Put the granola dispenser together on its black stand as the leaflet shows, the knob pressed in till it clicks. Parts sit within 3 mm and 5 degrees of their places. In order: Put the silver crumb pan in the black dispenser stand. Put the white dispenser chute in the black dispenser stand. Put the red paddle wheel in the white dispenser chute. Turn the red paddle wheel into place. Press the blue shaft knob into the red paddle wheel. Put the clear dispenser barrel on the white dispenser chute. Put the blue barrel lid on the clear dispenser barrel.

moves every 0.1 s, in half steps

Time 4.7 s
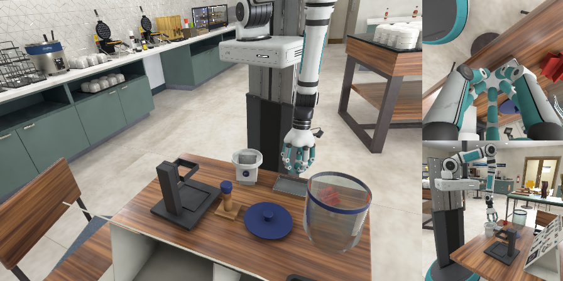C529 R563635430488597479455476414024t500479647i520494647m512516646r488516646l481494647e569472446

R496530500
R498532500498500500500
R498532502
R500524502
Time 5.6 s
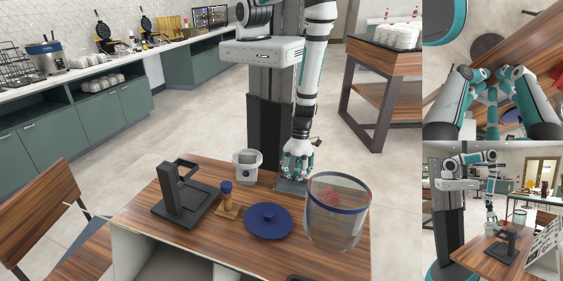C529 R563644429488597478455475414024t500479647i520494647m512516646r488516646l481494647e570481442

Rt500506500i494502500m497497501r503497501l505501500
Rt500506500m497496500r503496500l505502500
Rt500506499i494502499m496495499r504495499l506502499
Rt500506499i494502499m496494499r504494499l506502499
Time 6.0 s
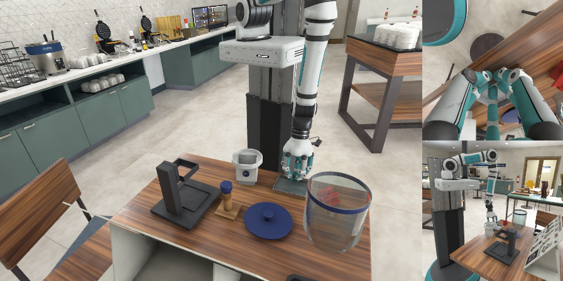C529 R563644429488597478455475414016t500485647i515495647m510514647r490514647l485495647e570481442

Rt500505499i494502499m499499499r501499499l506502499
Rt500505500i494502500l505502500
Rt500505500i494503499l506503499
Rt500506500i492503501r500499499l507503501
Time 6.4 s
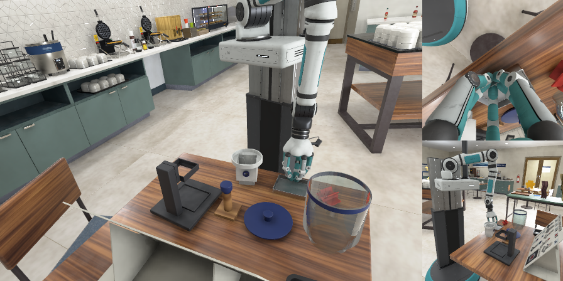C529 R563644429488597478455475414012t500490647i511496648m509514647r491514647l489496648e570481442

Rt500503499i491503500m499497499r501497499l509503501
R500494502t500504497i492502495m497493497r503493497l507502495
R500488502t500505496i492502493
R498476502i493502492
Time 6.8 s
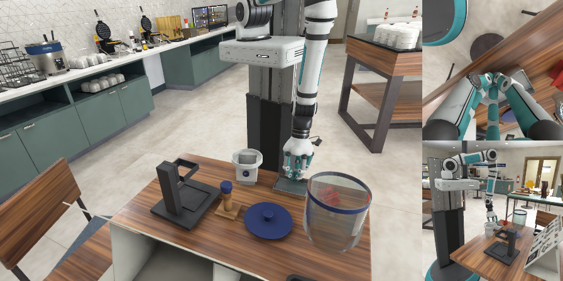C529 R563643429488597478455475414012t500490648i509497650m508514647r492514647l490497649e570480443

R498464502i493502494
R500454502t500504497i494502495
R500452502l506502496
R500458504t500503498
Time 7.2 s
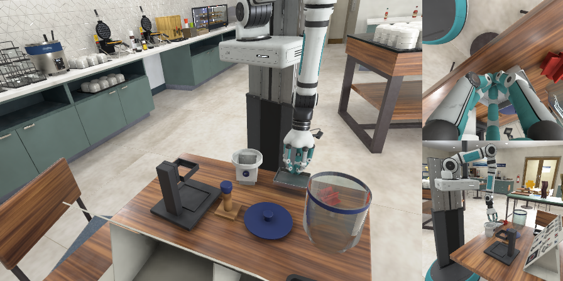C529 R563634429488597478455475414011t500491647i510497648m508514647r492513647l490497648e569471446

R498470502
R500484502i494503497l505502497
R500492502
Rt500503498l505503497
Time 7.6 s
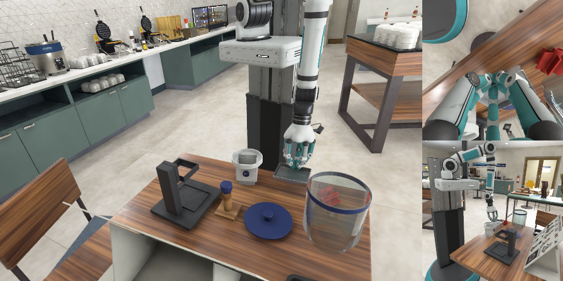C529 R563630429488597478455475414011t500491647i510497648m508513647r492513647l490497647e568467447

hold
Ri495503497
Ri495503496
R498498500
R497494492498500500500l504503497
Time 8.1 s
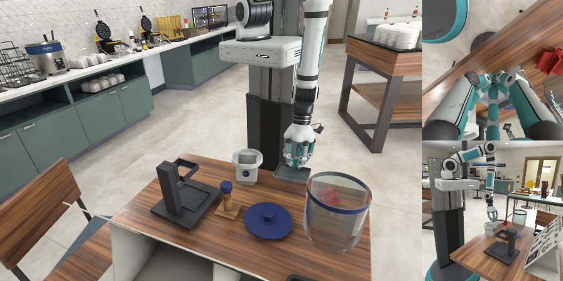C529 R563630429488597478455475414011t500490646i510497647m508513647r492513647l490497647e568467447

R496486481496500500500
R490474465494500497500i495503497
R482462451492498497500
R462454445490500497500
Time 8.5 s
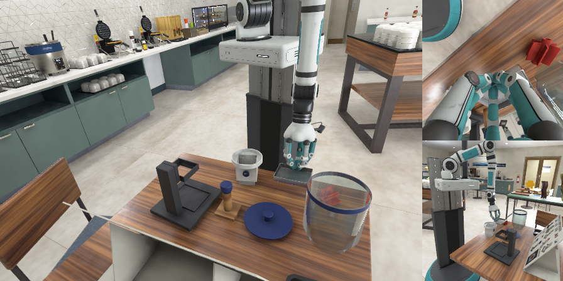C529 R561625422490596475455473415011t500491646i510497647m508513647r492513647l490497647e564463448

R446450447488500497500t500502498i496504497
R428452459490502499500
R414456478494504501500
R406466497498506504500
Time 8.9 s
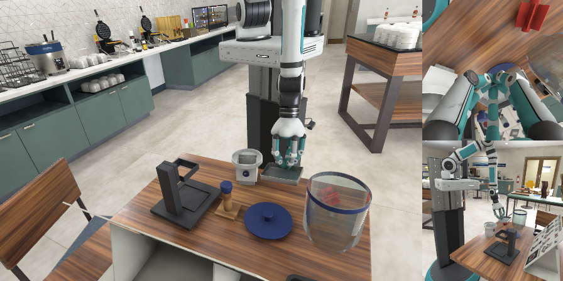C529 R547615412491595469453469418011t500490646i510498647m508513647r492513647l490497647e550456450

R402474511500506504500
R400482526502506504500
R401486537502506502500l503504498
R404494547502508502500
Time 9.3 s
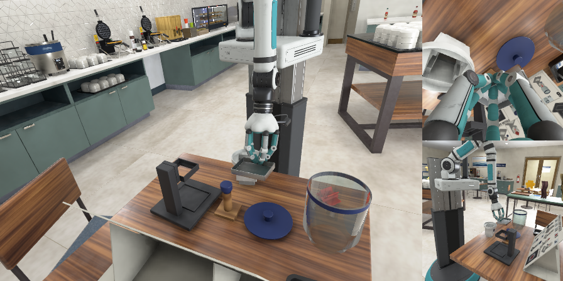C529 R526611416488595471450469419011t500490646i510498647m508513647r492513647l490497647e534451453

R407498553503508504500
R411506558503508504500
R412512560503506504500
R416522561
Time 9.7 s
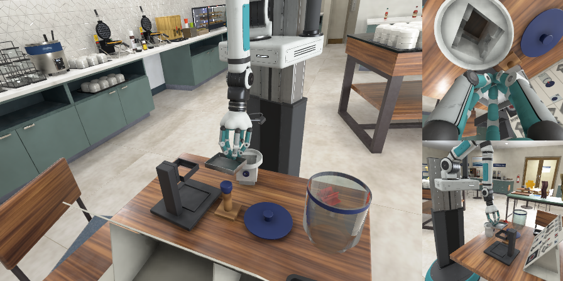C529 R506613427485595474447470421011t500490645i510498647m508513647r492513647l490497647e519452456

R419532555502504504500
R421544539498502504500
R425554521495500505500
R433558502491496507500
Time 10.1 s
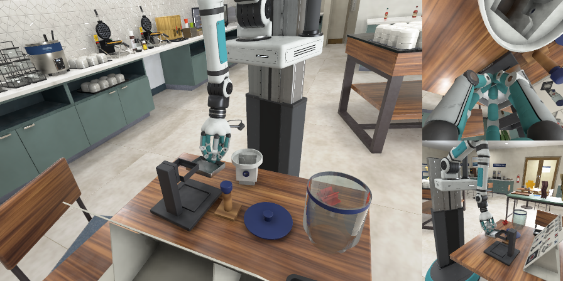C529 R490620435483595473446468422011t500490645i510498647m508513647r492513647l490497647e502461456

R444556483491494507500
R453546468491496505500
R461536459494496503500i497504498
R469524460
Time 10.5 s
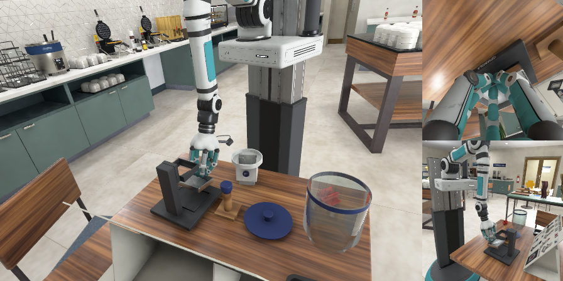C529 R478633428480592467451461422011t500490645i510498647m508513647r492513647l490497647e493473454

R476514465
R485506476
R490504487
R495500493
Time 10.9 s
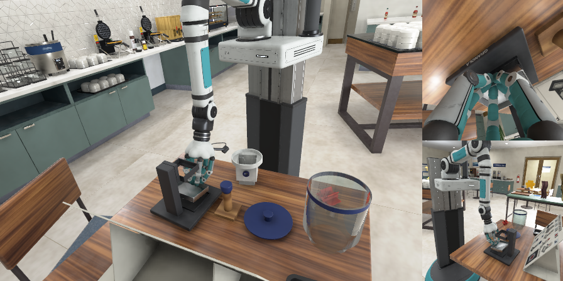C529 R474635423481592467451461422011t500490645i510498647m508513647r492513647l490497647e493477453

hold
hold
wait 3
R502498504t500502499
R503498504
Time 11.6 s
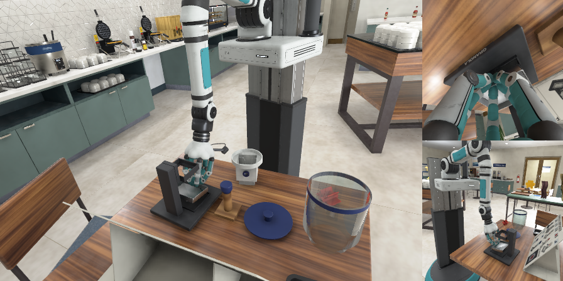C529 R474636422480592466451461422011t500490645i510498647m508513647r492513647l490497647e493477453

hold
Rl502504498
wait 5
Ri497505498
hold
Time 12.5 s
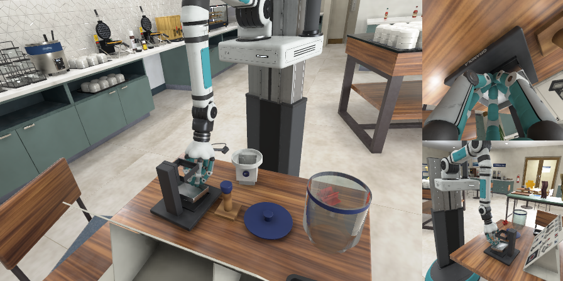C529 R474636422480592466451461422011t500490646i510498647m508513647r492513647l489497647e493477453

R500498502
R498504502504502498500
R498510502506502497500
R498510502508500497500
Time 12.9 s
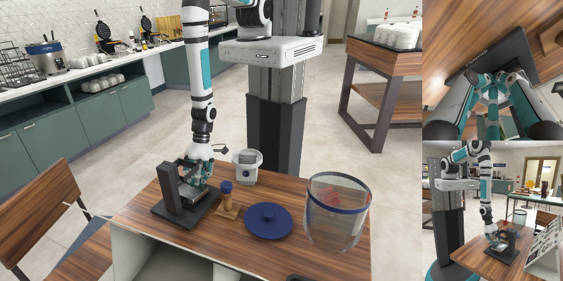C529 R474637422481593469450464421011t500490646i510498647m508514647r492513647l489497647e493477453

R498508502506500497500
hold
hold
hold
hold
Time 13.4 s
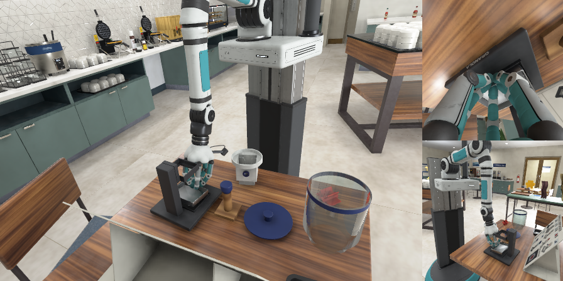C529 R473638422483594472449467420011t500490646i510498647m508514647r492513647l489497647e493478452

hold
hold
R500498502500500500500
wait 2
Rt500500499i499504498m498495497r502495497l501504498
Rt500495499i505502499m500498498r500498498l496502499
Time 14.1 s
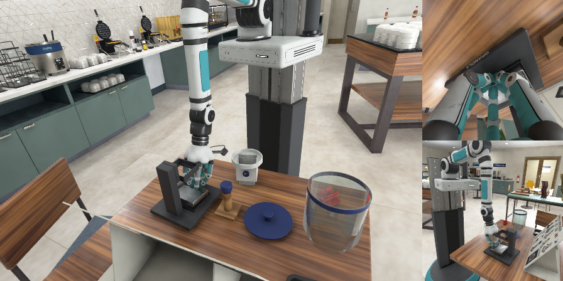C529 R473638422483595472449467420011t500490645i510498647m508514647r492513647l489497647e493478452

Rt500490500i511501500m502500499r498500499l491500500
Rt500490501i511500501m502501500r498501500l490500501
Rt500494501i509499501m502500499l491499501
Rt500497501i506498501m503500500r498500500l494498501
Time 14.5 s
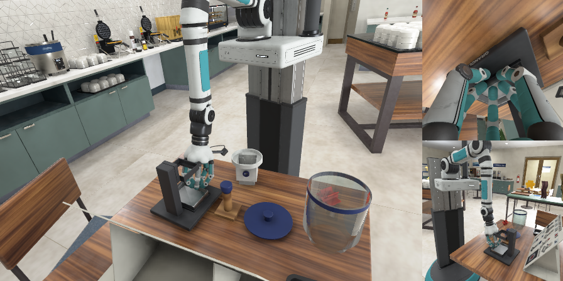C529 R473638422483594472449467420022t500480646i520497647m510515647r490515647l480496647e493478452

R502494502498500502500t500498500i503497499m503501499r497502499
R502490504496500503500i501498500l499498500
R505484509494500503500i499499500m500501500r499501500l501499500
R512478520493500505500t500500501
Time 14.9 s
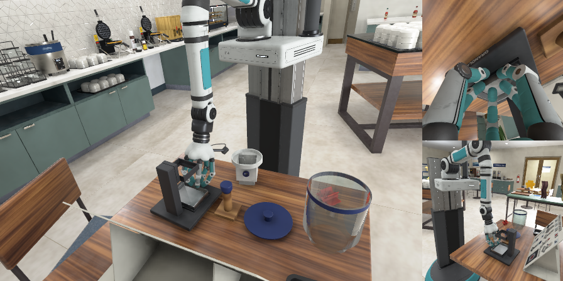C529 R474636423481593469450464421026t500478646i522494647m512516646r488517646l479494647e493477453

R520474533493500505500t500501501
R529474546i499500500
R527480545
R520486535l501499500
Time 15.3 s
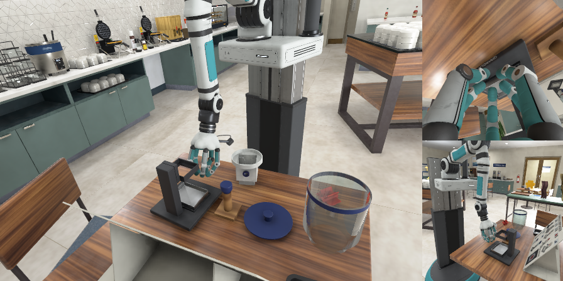C529 R479632431479592467451461422025t500479647i521495647m512516647r488516647l479494647e494472455

R512492520t500501500i499499500
R505496509
Ri499499499l501500499
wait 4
R498498504 B499501500
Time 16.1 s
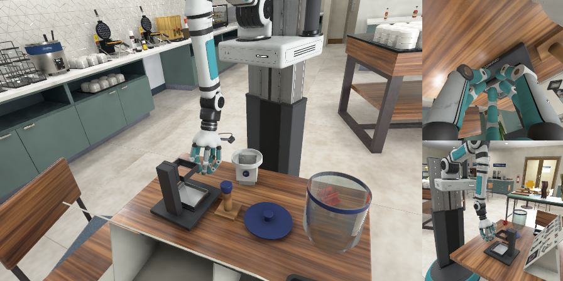C529 R480631433479592467451461422024t500480647i520494646m512516647r488516647l481494646e494471455

R496498503 B499502500
R494498503 B498503500
R494498503 B498503500
R493498505 B498504500
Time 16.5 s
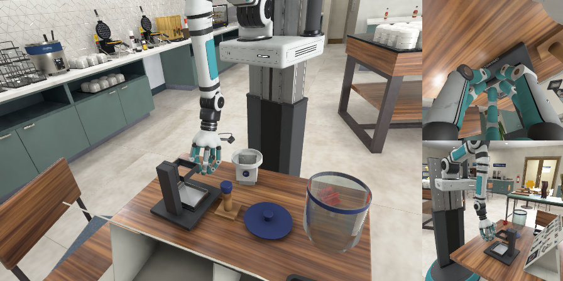C529 R480631433479592467451461422024t500480647i520493646m512516647r488516647l481494646e494471455

R491498507 B497504500
R487500507 B497505500
R487498509 B497506500
R487498507 B496506500
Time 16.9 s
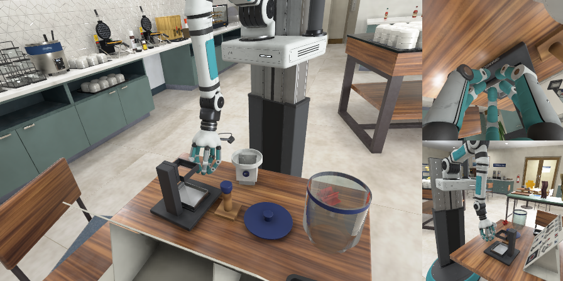C529 R480631433479592467451461422024t500480647i520493646m512516647r488516647l481494646e495471456

R487498507 B496506500
R485498508 B496507500
R483498508 B495508500
R481500508 B494508500
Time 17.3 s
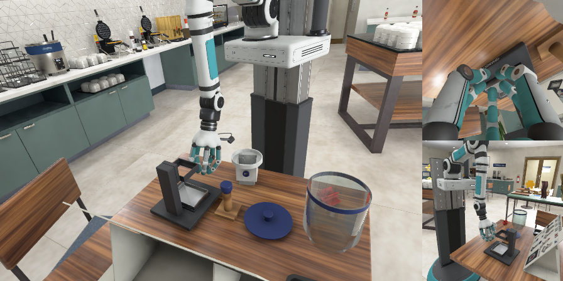C529 R480631433479592467451461422024t500480647i520493646m512516647r488516647l481494646e496471457

R481498508 B494509500
R479498510 B495509500
R479498510 B494510500
R477498509 B494510500
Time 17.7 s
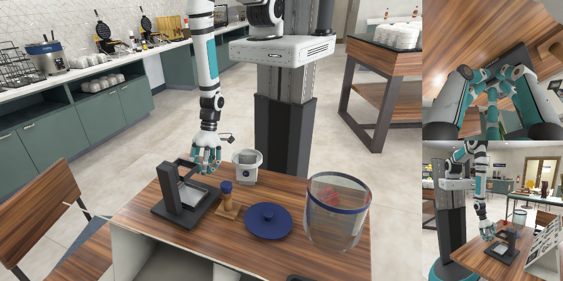C529 R480631433479592467451461422024t500480647i520493646m512516647r488516647l481494646e497472458

R479498510 B493511500
R477498509 B493511500
R475498511 B493511500
R473498511 B493512500
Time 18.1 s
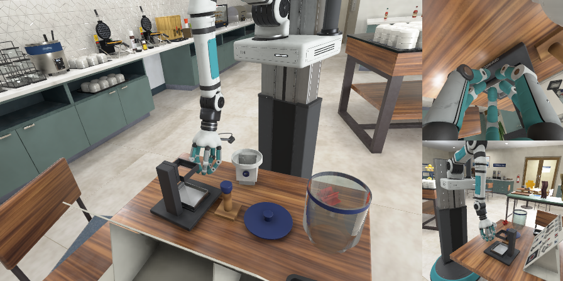C529 R480631433479592467451461422024t500480647i520493646m512516647r488516647l481494646e499472459

R472498513 B492512500
R475498511 B492513500
R473498511 B492513500
R471498511 B492513500
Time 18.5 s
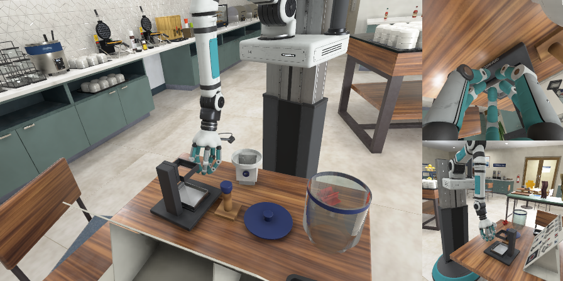C529 R480631433479592467451461422024t500480647i520493646m512516647r488516647l481494646e502472461

R468498512 B492513500
R468498512 B491514500
R468500512 B491514500
R470498513 B491514500
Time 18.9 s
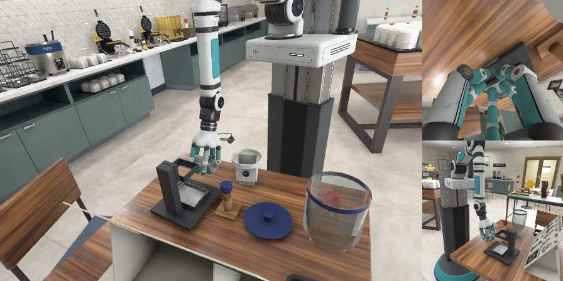C529 R480631433479592467451461422024t500480647i520493646m512516647r488516647l481494646e505472463

R468498512 B491515500
R468498512 B491515500
R468498512 B491515500
R466498512 B491515500
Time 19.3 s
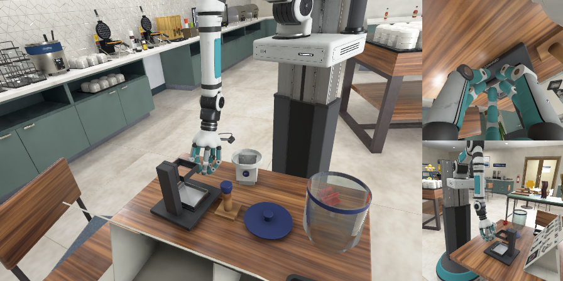C529 R480631433479592467451461422024t500480647i520493646m512516647r488516647l481494646e509473464

R466498514 B491515500
R468498512 B490515500
R466498512 B490515500
R468498514 B491515500
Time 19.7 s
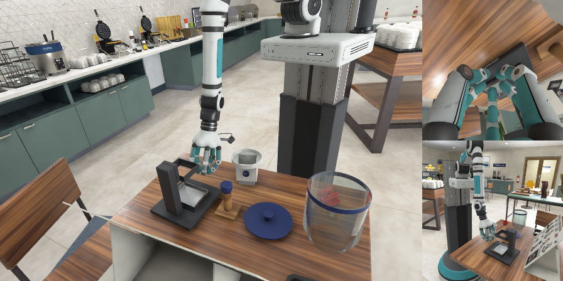C529 R480631433479592467451461422024t500480647i520493646m512516647r488516647l481494646e513474466

R466498512 B491515500
R466500512 B490515500
R466498512 B490515500
R468498514 B491515500
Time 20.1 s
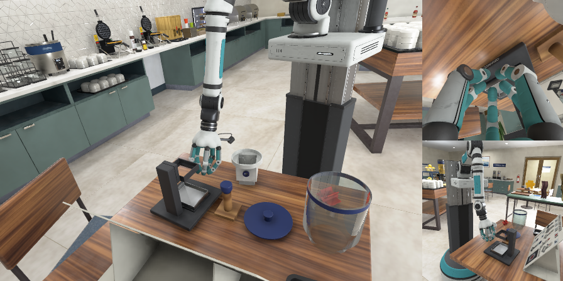C529 R480631433479592467451461422024t500480647i520493646m512516647r488516647l481494646e518475467

R466498512 B491515500
R468498512 B491515500
R468496512 B491515500
R469498510 B491515500
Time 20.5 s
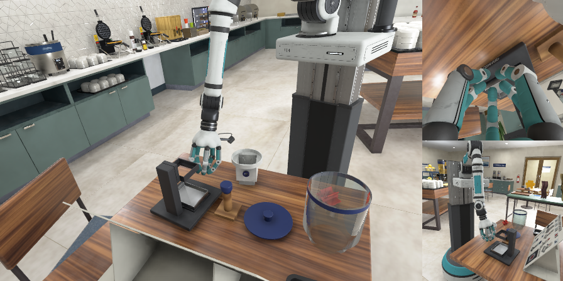C529 R480631433479592467451461422024t500480647i520493646m512516647r488516647l481494646e523477468

R469498510 B491514500
R470498513 B491514500
R470498513 B491514500
R470498513 B491514500
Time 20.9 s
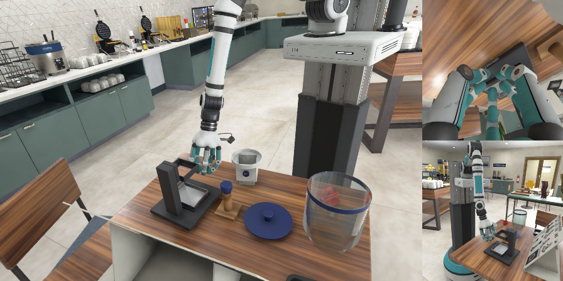C529 R480631433479592467451461422024t500480647i520493646m512516647r488516647l481494646e528479468

R473498511 B492513500
R473498509 B492513500
R473498511 B492512500
R475498511 B492512500
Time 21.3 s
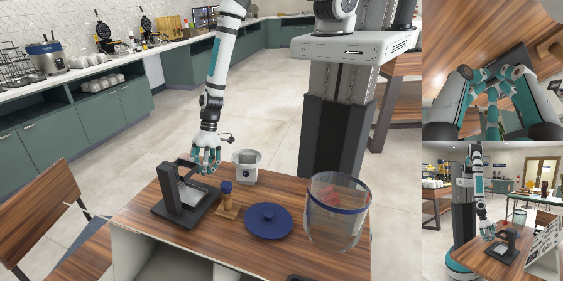C529 R480631432479592467451461422024t500480647i520493646m512516647r488516647l481494646e533480469

R475498511 B493512500
R475498509 B493512500
R477498507 B493511500
R479498510 B493510500
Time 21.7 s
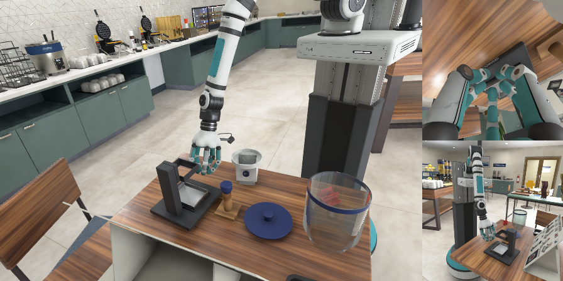C529 R480631432479592467451461422024t500480647i520493646m512516647r488516647l481494646e537482469

R479498510 B494510500
R479498510 B494510500
R481498506 B494510500
R483498506 B494509500
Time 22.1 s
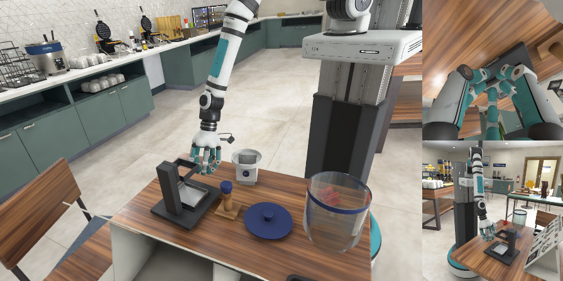C529 R480631433479592467451461422024t500480647i520493646m512516647r488516647l481494646e541484469

R483498508 B495508500
R483498508 B495507500
R485498506 B496507500
R487498507 B496507500
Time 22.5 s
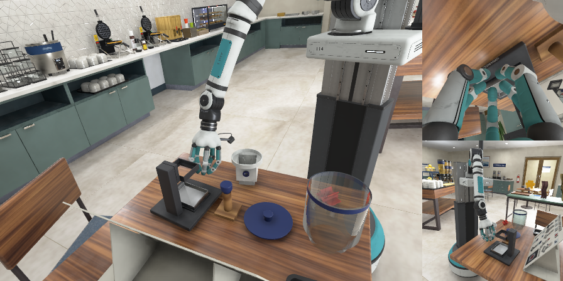C529 R480631433479592467451461422024t500480647i520493646m512516647r488516647l481494646e543486469

R489498505 B496506500
R489498505 B496506500
R489498505 B497505500
R493498505 B498504500
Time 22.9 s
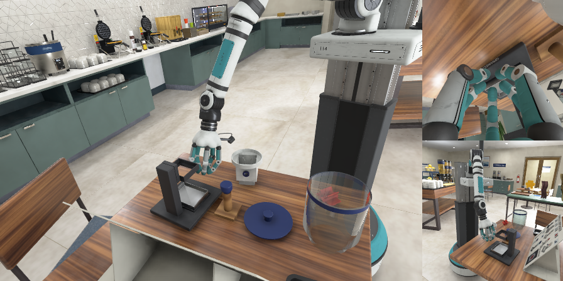C529 R480631433479592467451461422024t500480647i520493646m512516647r488516647l481494646e546487469

R494498503 B498503501
R494498503 B498503500
R496498503 B498503500
hold
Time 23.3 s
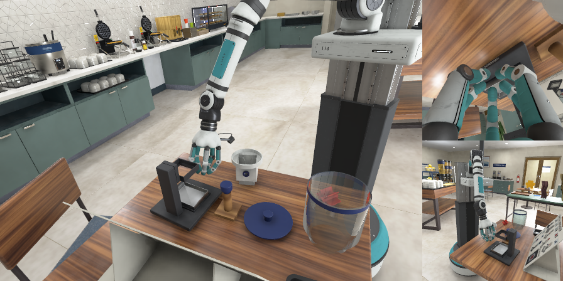C529 R480631432479592467451461422024t500480647i520493646m512516647r488516647l481494646e547488469

B499501500
R500500502
hold
hold
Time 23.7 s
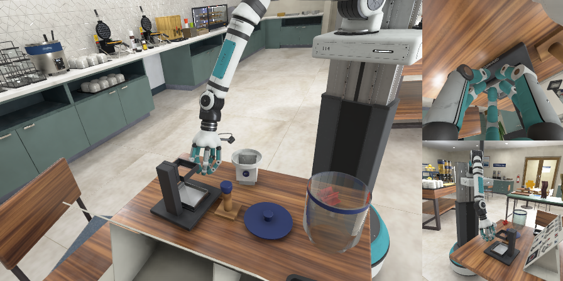C529 R480631433479592467451461422024t500480647i520493646m512516647r488516647l481494646e547488469

hold
R504488500502500504500t500496500i503499500m502503500r498503500l497499500
R504478500503498506500t500493500i506498500m504506500r496506500l493498500
R508460499507498511500t500490500i509497500m506508500r494508500l490497500
R510446499510496515500t500489500i511497500m507509500r493509500l489496500
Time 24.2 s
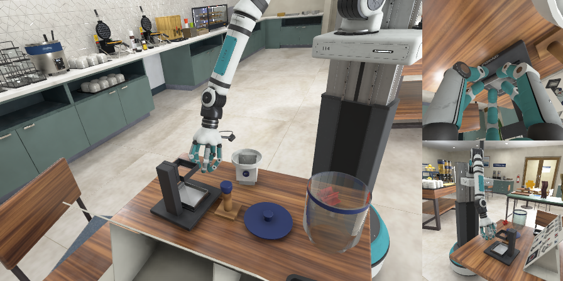C529 R480628433476592468453461421033t500475647i523492646m514520646r486520647l477493646e549483468

R516432498516494518500t500489500i512496501m507510500r493510500l489496501
R523426497520494520500t500489500i512496501m507510500r493510500l489496501
R533424496524492521500t500489500i512496500m507510500r493510500l488496500
R543430497526490517500t500489500i511496500m507510500r493510500l488496500
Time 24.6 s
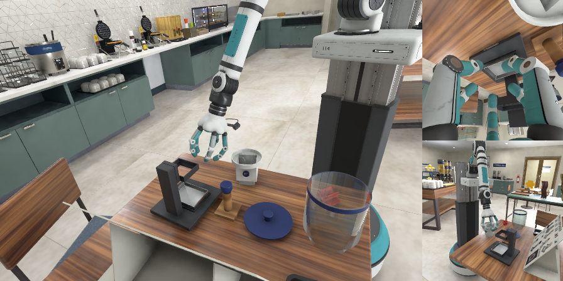C529 R484612432463591480463466414064t500460647i538488647m523532646r477532647l463488647e557467464

R553440496526488515500t500489500i511496500m507510500r493510500l488496500
R561450495529488513500t500489500i511496500m507510500r493510500l489496500
R569464494529486510500t500489500i512496500m507510500r493510500l489496500
R571476494532486506500t500488500i512497500m507510500r493510500l489496500
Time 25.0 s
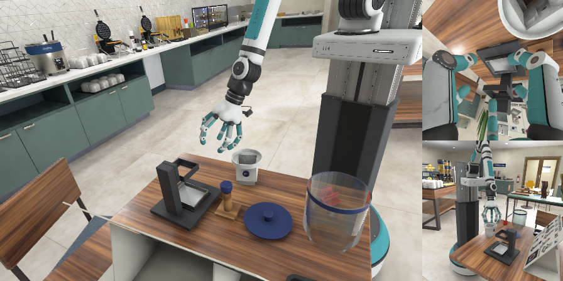C529 R496600431455589494474481405092t500446647i551483647m531544647r468544647l449483647e567455459

R569490494532486502500t500488500i512497500m507510500r493510500l488497500
R565498494532486498500t500488500i511497500m507510500r493510500l488497500
R561508495533488492500t500489500i511496500m507510500r493509500l488497500
R555516496532490486500r495507500
